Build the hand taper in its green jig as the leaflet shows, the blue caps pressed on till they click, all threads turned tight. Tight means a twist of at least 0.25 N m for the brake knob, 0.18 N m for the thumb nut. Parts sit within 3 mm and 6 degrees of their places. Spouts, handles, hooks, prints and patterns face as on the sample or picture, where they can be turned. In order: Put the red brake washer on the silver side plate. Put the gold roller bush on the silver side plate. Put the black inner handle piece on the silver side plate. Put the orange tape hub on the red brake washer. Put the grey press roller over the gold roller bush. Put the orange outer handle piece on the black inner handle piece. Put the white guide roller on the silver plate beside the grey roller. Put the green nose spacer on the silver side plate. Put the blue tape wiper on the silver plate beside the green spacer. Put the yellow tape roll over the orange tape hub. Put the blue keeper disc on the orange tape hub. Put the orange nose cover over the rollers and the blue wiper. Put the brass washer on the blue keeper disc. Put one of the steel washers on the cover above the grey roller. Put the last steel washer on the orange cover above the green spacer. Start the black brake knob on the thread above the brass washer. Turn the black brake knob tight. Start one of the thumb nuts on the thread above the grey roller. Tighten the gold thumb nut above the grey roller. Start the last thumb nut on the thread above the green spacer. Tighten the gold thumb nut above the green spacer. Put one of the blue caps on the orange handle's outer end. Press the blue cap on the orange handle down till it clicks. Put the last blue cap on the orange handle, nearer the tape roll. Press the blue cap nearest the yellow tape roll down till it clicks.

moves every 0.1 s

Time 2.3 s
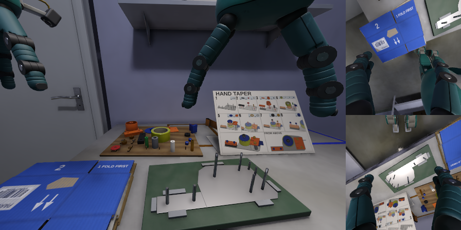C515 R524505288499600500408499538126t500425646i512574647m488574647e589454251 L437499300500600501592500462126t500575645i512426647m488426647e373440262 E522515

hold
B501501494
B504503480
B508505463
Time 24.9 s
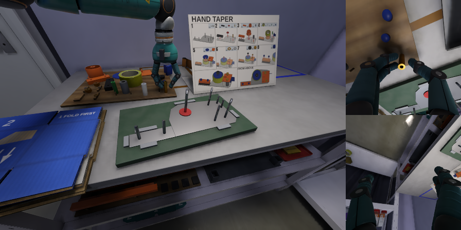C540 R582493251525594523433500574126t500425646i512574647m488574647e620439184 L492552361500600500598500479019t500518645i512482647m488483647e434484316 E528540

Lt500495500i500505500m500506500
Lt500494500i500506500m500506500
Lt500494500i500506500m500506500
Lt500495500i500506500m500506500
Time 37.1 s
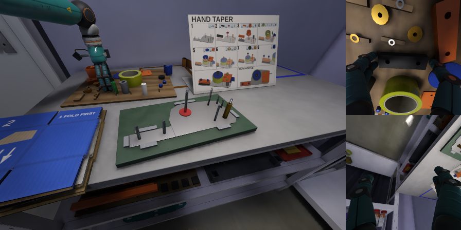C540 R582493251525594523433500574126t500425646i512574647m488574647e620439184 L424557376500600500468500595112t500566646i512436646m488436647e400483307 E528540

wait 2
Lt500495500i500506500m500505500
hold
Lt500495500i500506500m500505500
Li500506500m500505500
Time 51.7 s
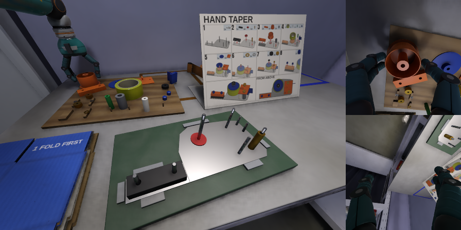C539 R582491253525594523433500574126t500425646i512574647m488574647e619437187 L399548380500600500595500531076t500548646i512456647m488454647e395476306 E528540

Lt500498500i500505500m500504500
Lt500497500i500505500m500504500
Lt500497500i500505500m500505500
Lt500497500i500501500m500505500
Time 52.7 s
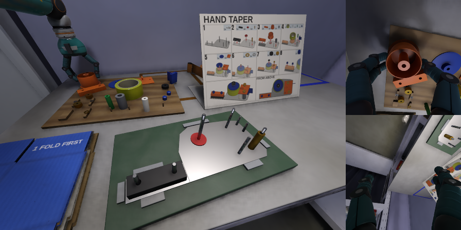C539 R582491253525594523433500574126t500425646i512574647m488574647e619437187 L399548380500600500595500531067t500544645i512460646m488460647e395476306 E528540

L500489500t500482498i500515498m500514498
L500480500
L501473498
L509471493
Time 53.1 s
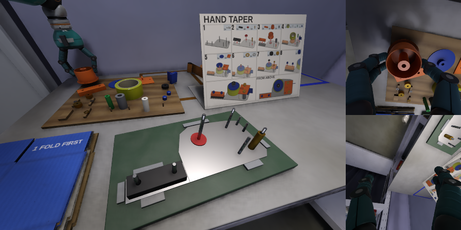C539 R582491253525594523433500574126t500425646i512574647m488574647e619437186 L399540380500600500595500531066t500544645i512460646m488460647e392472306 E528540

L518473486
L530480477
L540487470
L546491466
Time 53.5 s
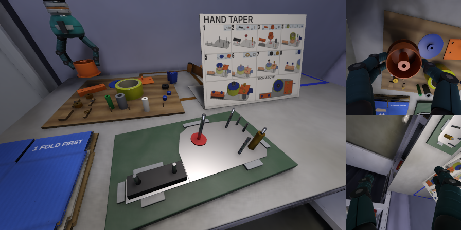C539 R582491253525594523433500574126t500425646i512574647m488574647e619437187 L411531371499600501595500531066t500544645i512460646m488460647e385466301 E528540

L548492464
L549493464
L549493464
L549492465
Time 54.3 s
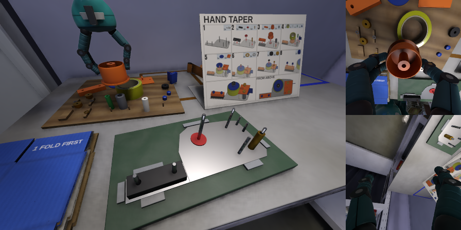C539 R582491253525594523433500574126t500425646i512574647m488574647e619437187 L454525341500600501595500531066t500544645i512460646m488460647e389465304 E528540

L549492465
L548493465
L548492465
L548493465
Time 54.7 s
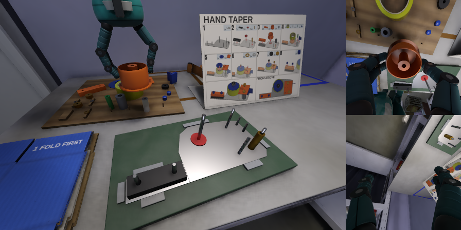C539 R582491253525594523433500574126t500425646i512574647m488574647e619437187 L475522326500600501595500531066t500544645i512460646m488460647e402470311 E528540

L548493465
L548492466
L549493465e552498512
L548494466e553491510
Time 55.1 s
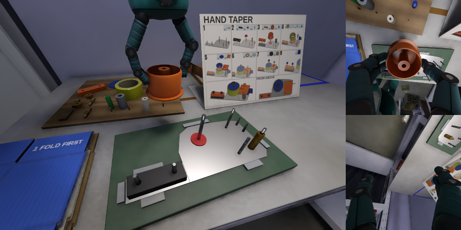C539 R582491253525594523433500574126t500425646i512574647m488574647e619437187 L497519311500600500595500531066t500544645i512460646m488460647e423472318 E528540

L545495468e551493505
L538500473
L530505479
L517510487
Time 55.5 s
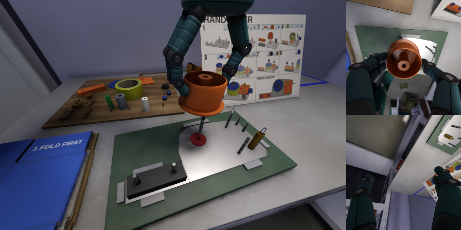C539 R582491253525594523433500574126t500425646i512574647m488574647e619437187 L514519299500600500595500531066t500544645i512460646m488460647e443471319 E528540

L506510496
L500507500
hold
hold
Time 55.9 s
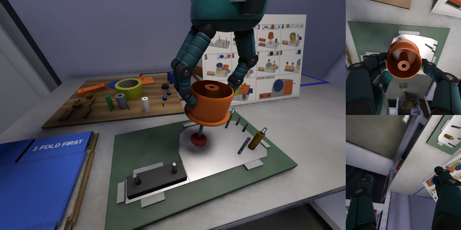C539 R582491253525594523433500574126t500425646i512574647m488574647e619437186 L516522298500600500595500531066t500544645i512460646m488460647e444473318 E528540

hold
L500501501
L499503501
L499504501
L499503500
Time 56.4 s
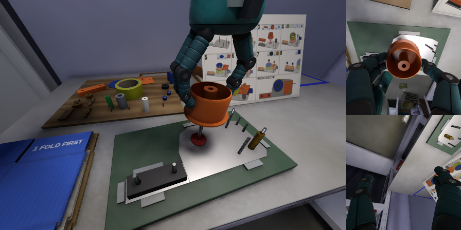C539 R582491253525594523433500574126t500425646i512574647m488574647e619437186 L515523298501600500595499531066t500544645i512460646m488460647e444474318 E528540

L499502500
hold
hold
hold
L500501500
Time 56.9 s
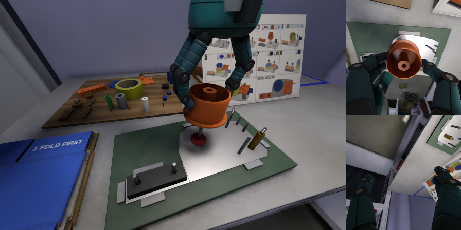C539 R582491253525594523433500574126t500425646i512574647m488574647e619437186 L515524298501600500595499531066t500544645i512460646m488460646e443474318 E528540

L500503500
L500505500
L500506500
L500511500
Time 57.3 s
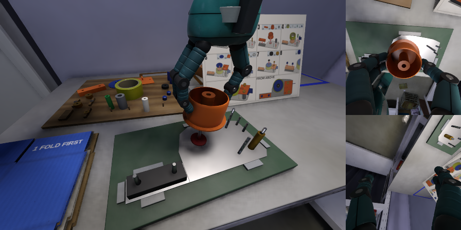C539 R582491253525594523433500574126t500425646i512574647m488574647e619437186 L515526298500600500595500531066t500544645i512460646m488460647e443475318 E528540

L500516500
L501519500
L501520499
L500520500
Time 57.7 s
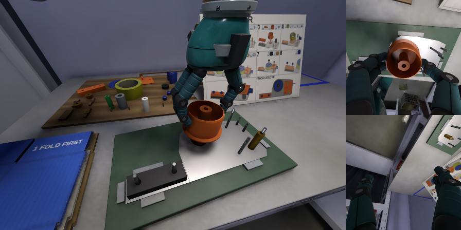C539 R582491253525594523433500574126t500425646i512574647m488574647e619437187 L515535298500600500595500531066t500544645i512460646m488460646e443480317 E528540

L500520500
L500519500
L501516500
L500512500
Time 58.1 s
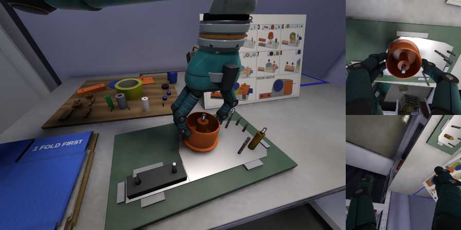C539 R582491253525594523433500574126t500425646i512574647m488574647e619437187 L515543298500600500595500531066t500544645i512460646m488460646e443484316 E528540

L500507500
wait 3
L500500500t500491499i500508499m500507499
Lt500499500i500500501m500500501
Lt500501500i500498500m500499500
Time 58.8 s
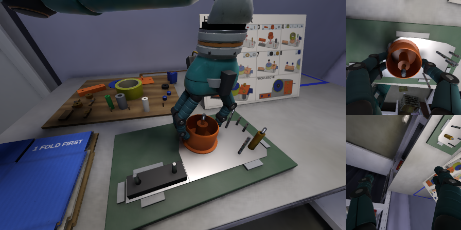C539 R582491253525594523433500574126t500425646i512574647m488574647e619437186 L515544298500600500595499531068t500545645i512460647m488459647e442485316 E528540

Lt500503500i500497500m500497500
Lt500504500i500497500m500497500
Lt500505500i500494500m500493500
Lt500502500
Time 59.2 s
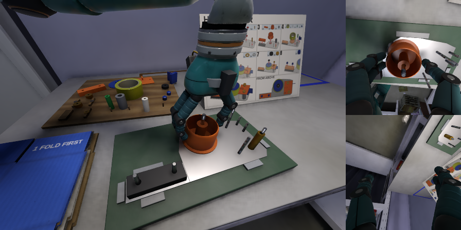C539 R582491253525594523433500574126t500425646i512574647m488574647e619437186 L515544298500600500595500531078t500550645i512454647m488454647e442485316 E528540

Lm500496500
hold
hold
L500498500
L500494500
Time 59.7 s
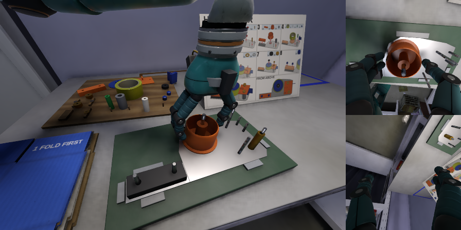C539 R582491253525594523433500574126t500425646i512574647m488574647e619437187 L515544298500600500595500531080t500549645i512452647m488452647e442485316 E528540

L500487500
L500479500
L500474500
L500472500
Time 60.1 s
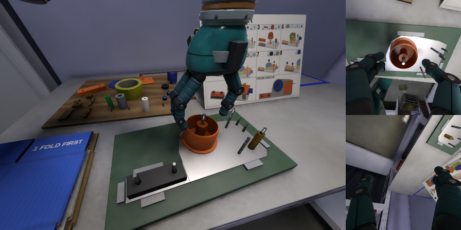C539 R582491253525594523433500574126t500425646i512574647m488574647e619437187 L515536298501600500595499531080t500549645i512452647m488452647e443481317 E528540

L500476500
L500484500
L500491500
hold
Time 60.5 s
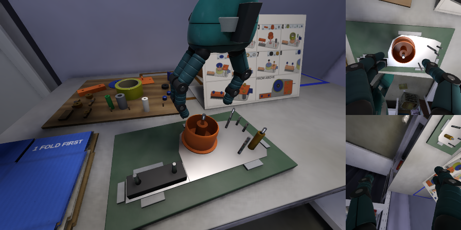C539 R582491253525594523433500574126t500425646i512574647m488574647e619437187 L515528298501600500595499531080t500549645i512452647m488452647e443476318 E528540

hold
hold
B497497500
B490491500
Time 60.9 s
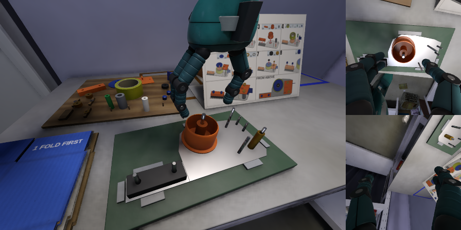C539 R582491253525594523433500574126t500425646i512574647m488574647e620437186 L515528297501600500595499531080t500549645i512452647m488452647e443476318 E528540

B481483500
B475478500
B476479500
B483485500
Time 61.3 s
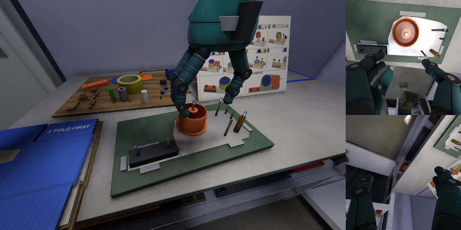C540 R585493249525594523433500574126t500425646i512574647m488574647e622439185 L519529294500600501595499531080t500549645i512452647m488452647e446479317 E528540

hold
hold
hold
hold
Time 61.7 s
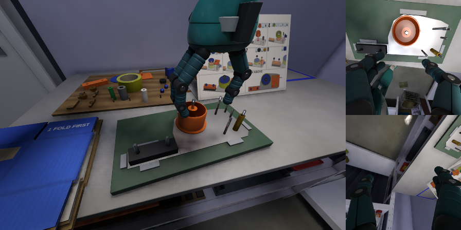C540 R585493251525594523433500574126t500425646i512574647m488574647e622439183 L518530296500600500595500531080t500549645i512452647m488452647e447478316 E528540

hold
hold
hold
hold
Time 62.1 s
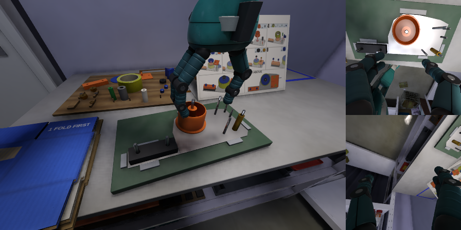C540 R585493251525594523433500574126t500425646i512574647m488574647e622439184 L518530296500600500595499531080t500549645i512452647m488452647e447478316 E528540

hold
hold
L500494500t500493500i500506500m500505500
L498489501500499500500t500487500i500512500m500511500
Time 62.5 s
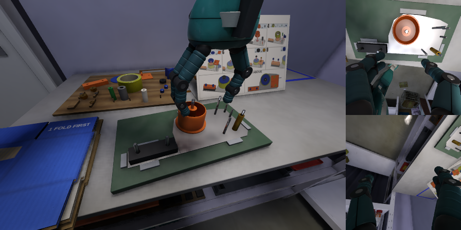C540 R585493251525594523433500574126t500425646i512574647m488574647e622439184 L518529296500600500595500531078t500548645i512453647m488452647e447478316 E528540

L492486507500493500500i500512500m500511500
L483487514500486500500t500489500i500512500m500511500
L472494522500476500500t500490500i500511500m500512500
L463501529500468500500t500497499i500503499m500503499
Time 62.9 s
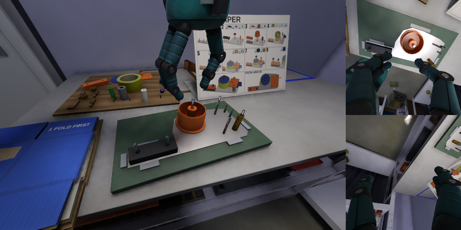C540 R585493251525594523433500574126t500425646i512574647m488574647e622439184 L509524303501600501583499556046t500532646i512469647m488468647e438475317 E528540

L458507533500465500500t500498500i500503500m500503500
L456508534500463500500t500498500i500502500m500502500
L456509535499462500500t500492499i500506499m500507499
L456509535499462500500t500499500i500501500m500502500
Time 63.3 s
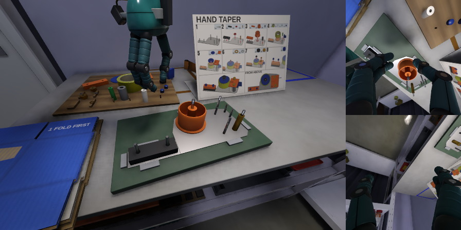C540 R585493251525594523433500574126t500425646i512574647m488574647e622439184 L490528318501600500541500591038t500528645i512473646m488472646e417474314 E528540

L456509535500462500500t500494499i500505499m500505499
L456509535500462500500t500501501i500499501m500500501
L457509536500463500500
L457509536500463500500
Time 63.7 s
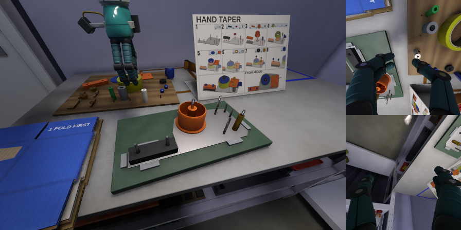C540 R585493251525594523433500574126t500425646i512574647m488574647e622439184 L473531332501600500492500600037t500527645i512473647m488473647e401472308 E528540

L459510534500464500500
L461512531500467500500t500501500
L469514525500474500500
L478516518500481501500
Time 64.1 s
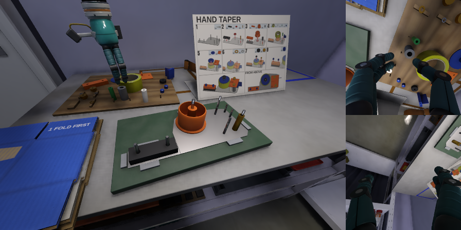C540 R585493251525594523433500574126t500425646i512574647m488574647e622439184 L456536345501600500446500584039t500529646i512472647m488472647e394471303 E528540

L489515510500489501500
L497513503
L500507500
hold
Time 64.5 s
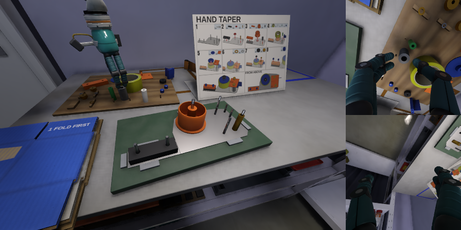C540 R585493251525594523433500574126t500425646i512574647m488574647e622439184 L453542347500600500438500578039t500529646i512472647m488472647e393473303 E528540

hold
L500504502
L500508505500501500500
L500513504
L500515502
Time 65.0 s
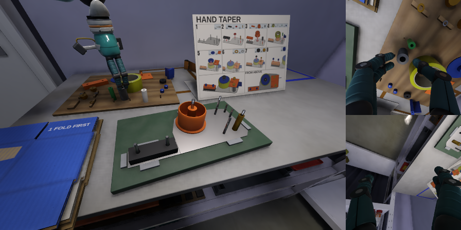C540 R585493251525594523433500574126t500425646i512574647m488574647e622439184 L453544348500600500439500579039t500529646i512472647m488472647e394475303 E528540

L500514501
L501509500
L501504500
hold
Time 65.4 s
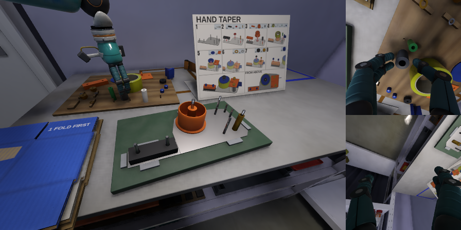C540 R585493251525594523433500574126t500425646i512574647m488574647e622439184 L453549349500600500439500579039t500529646i512472647m488472647e395477303 E528540

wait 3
Lt500494500i500506500m500506500
hold
Lt500494500i500506500m500507500
Lt500494500i500506500m500507500
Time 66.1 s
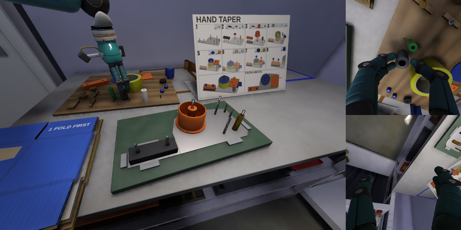C540 R585493251525594523433500574126t500425646i512574647m488574647e622439184 L453549349500600500439500579030t500524646i512477647m488477647e395477303 E528540

Lt500494500i500506500m500507500
Lt500494500i500506500m500507500
Lt500497499i500503499m500503499
Lt500492497i500506498m500507497
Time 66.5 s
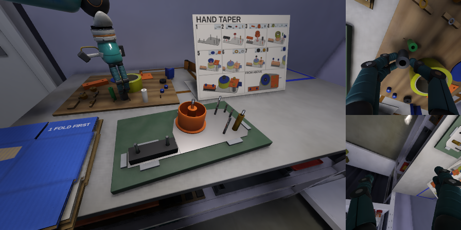C540 R585493251525594523433500574126t500425646i512574647m488574647e622439184 L453549349500600500439500579022t500520647i512481648m488482648e395477303 E528540

Lt500487494i500509496m500510495
Lt500486494i500510496m500510496
L500498500t500485494i500511496m500511496
L500493500t500486495
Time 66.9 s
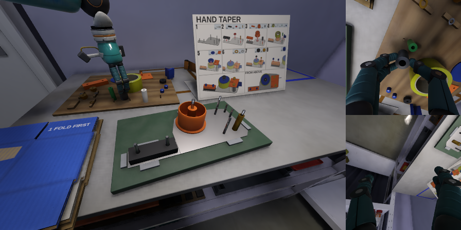C540 R585493251525594523433500574126t500425646i512574647m488574647e622439184 L453549349500600500439500579020t500519645i512481647m488483647e395477303 E528540

L499484500
L499475500
L500468499
L500464499
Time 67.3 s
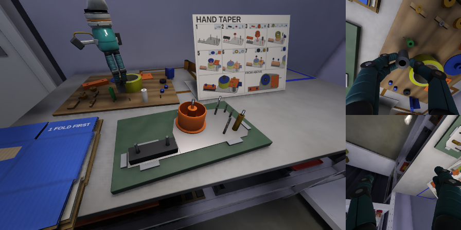C540 R585493251525594523433500574126t500425646i512574647m488574647e622439184 L453539349500600500439500579020t500519645i512481647m488483647e394472303 E528540

L506465497
L515469493
L528477486
L542485479
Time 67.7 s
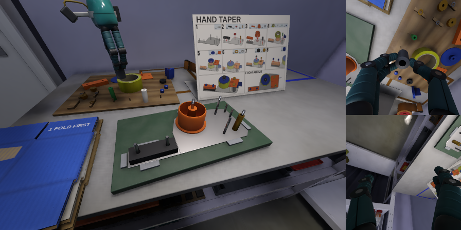C540 R585493251525594523433500574126t500425646i512574647m488574647e622439184 L459526345501600501439500579020t500519645i512481647m488483647e396468305 E528540

L551491475
L554493474
L555494473e541505517
L556494473
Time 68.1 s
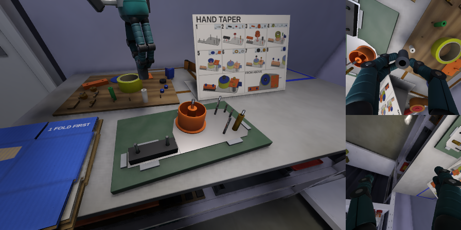C540 R585493251525594523433500574126t500425646i512574647m488574647e622439184 L480523336500600500439500579020t500519645i512481647m488483647e411471312 E528540

L556493472
L556494472
L556494473
L556494473
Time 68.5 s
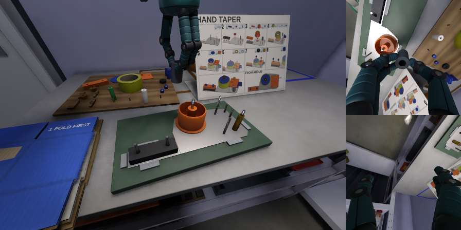C540 R585493251525594523433500574126t500425646i512574647m488574647e622439184 L507520322500600500439500579020t500519645i512481647m488483647e433473317 E528540

L556493473
L556493473e555488497
L554495474e553484493
L551498475
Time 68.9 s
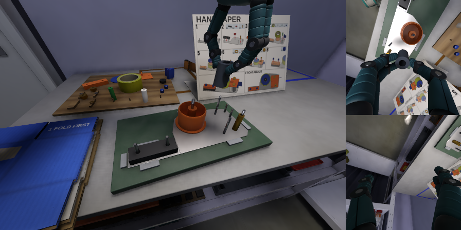C540 R585493251525594523433500574126t500425646i512574647m488574647e622439184 L529517312500600500439500579020t500519645i512481647m488483647e458469316 E528540

L541506480
L527519487
L514523494
L504519498
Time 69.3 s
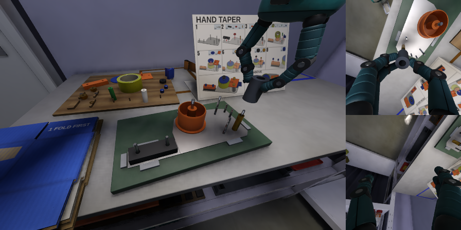C540 R585494251525594523433500574126t500425646i512574647m488574647e622439184 L545523305500600500439500579020t500519645i512481647m488483647e470472311 E528540

L500511500
hold
L500501500
hold
